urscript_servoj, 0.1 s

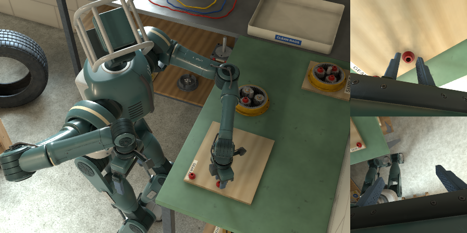R joints 18 118 16 126 -48 99 -141, 260 -325 335, 0 0 -100, 0 -100 0, 110. L joints 83 4 -98 77 -94 80 -63, 460 -46 35, 0 0 -100, 69 -72 0, 34. Torso joints 409. Base. Camera 730 -944 1500, -29 58 -76, 90 43 -2
servoj([0.3054, 2.0545, 0.2803, 2.2041, -0.8293, 1.7296, -2.4530]) # right
rq_move(0) # right
servoj([1.4543, 0.0704, -1.7097, 1.3403, -1.6491, 1.4045, -1.0959]) # left
rq_move(177) # left
set_torso([0.409])
set_base([0.000, 0.000, 0.0000])

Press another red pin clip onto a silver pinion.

servoj([1.4438, 0.0705, -1.7169, 1.3398, -1.6586, 1.3940, -1.0979]) # left
set_base([0.000, 0.000, 0.0001])
